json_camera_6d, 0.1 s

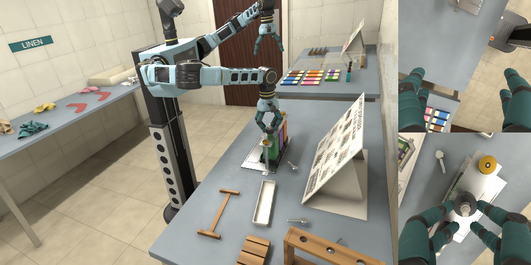R 296 -25 1067, 17 88 44, -99 16 5, 29, tips 19 -21 131, 19 24 131, -19 16 130, -19 -16 130. L 358 -426 1304, 17 87 46, -97 8 21, 112, tips 19 66 131, 19 -67 131, -19 -66 131, -19 66 131. Base. Camera 686, -17 -87 -46
{"right": {"position": [0.296, -0.025, 1.067], "rotation": [0.026, 0.445, -0.895, -0.985, 0.164, 0.052], "gripper": 0.029, "thumb": [0.019, -0.021, 0.131], "index": [0.019, 0.024, 0.131], "middle": [-0.019, 0.016, 0.130], "ring": [-0.019, -0.016, 0.130]}, "left": {"position": [0.358, -0.426, 1.304], "rotation": [-0.152, 0.484, -0.862, -0.974, 0.077, 0.214], "gripper": 0.112, "thumb": [0.019, 0.066, 0.131], "index": [0.019, -0.067, 0.131], "middle": [-0.019, -0.066, 0.131], "ring": [-0.019, 0.066, 0.131]}, "base": [0.000, 0.000, 0.000]}

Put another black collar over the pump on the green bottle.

{"right": {"position": [0.307, -0.025, 1.064], "rotation": [-0.550, 0.455, -0.700, -0.818, -0.127, 0.560], "gripper": 0.014, "thumb": [0.019, -0.015, 0.129], "index": [0.018, 0.013, 0.128], "middle": [-0.019, 0.012, 0.128], "ring": [-0.019, -0.012, 0.129]}, "left": {"position": [0.359, -0.426, 1.304], "rotation": [-0.152, 0.484, -0.862, -0.974, 0.078, 0.215], "gripper": 0.111, "thumb": [0.019, 0.066, 0.131], "index": [0.019, -0.067, 0.131], "middle": [-0.019, -0.066, 0.131], "ring": [-0.019, 0.065, 0.131]}, "base": [0.000, 0.000, 0.000]}
